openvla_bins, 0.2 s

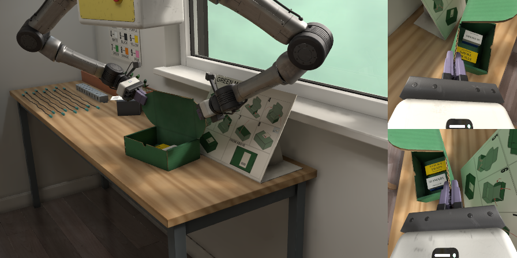R 29 -53 1624, -47 25 85, 81 -27 53, 2. L -190 -114 1830, 77 58 -27, -53 34 -77, 2. Base. Camera 1421, -3 -95 -31

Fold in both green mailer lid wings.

116 130 124 133 195 153 0 124 132 117 123 64 102 1 128 128 128
